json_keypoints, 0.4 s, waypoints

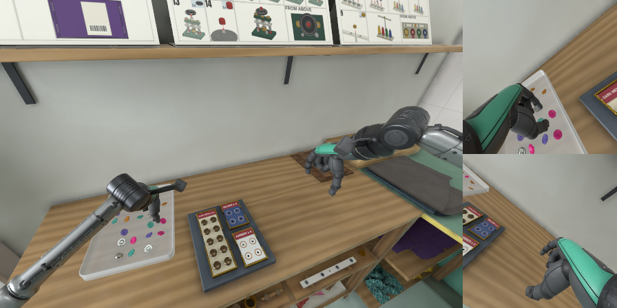R 491 -288 201, 0 -1 -100, 97 26 0, 49, tips 15 3 125, 15 91 125, 6 43 74, -10 40 66, -22 39 60. L 540 175 53, -1 -1 -100, -98 -22 1, 13, tips 15 -27 124, 15 -67 125, 6 -43 74, -10 -40 66, -22 -39 59. Base. Head -6 26. Camera 146 -9 521, 83 -9 -54, -10 -99 1
{"right": {"points": [490.9, -287.1, 320.6, 457.3, -297.0, 200.8, 524.2, -278.9, 200.5], "thumb": [15.3, 2.9, 124.6], "index": [14.9, 90.8, 125.1], "middle": [6.3, 43.4, 73.9], "ring": [-9.8, 40.0, 66.1], "little": [-21.6, 38.7, 59.8]}, "left": {"points": [541.1, 176.2, 173.2, 524.2, 171.8, 53.3, 556.1, 178.8, 53.0], "thumb": [15.5, -27.1, 124.3], "index": [14.7, -66.6, 125.3], "middle": [6.1, -42.9, 74.3], "ring": [-10.0, -40.1, 66.1], "little": [-21.6, -39.0, 59.1]}, "base": [0.0, 0.0, 0.000], "head": [-0.105, 0.455]}

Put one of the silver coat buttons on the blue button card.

{"right": {"points": [490.7, -286.2, 320.1, 456.9, -296.3, 200.3, 524.0, -277.9, 200.0], "thumb": [15.3, 2.7, 124.6], "index": [14.9, 91.2, 125.0], "middle": [6.3, 43.5, 73.3], "ring": [-9.8, 40.4, 65.5], "little": [-21.2, 39.2, 59.5]}, "left": {"points": [572.0, 213.0, 165.5, 556.4, 207.9, 45.5, 587.5, 218.5, 45.5], "thumb": [15.4, -27.3, 124.2], "index": [15.2, -66.3, 125.2], "middle": [5.7, -43.3, 74.8], "ring": [-9.7, -40.3, 65.8], "little": [-21.1, -39.1, 59.4]}, "base": [0.0, 0.4, 0.000]}
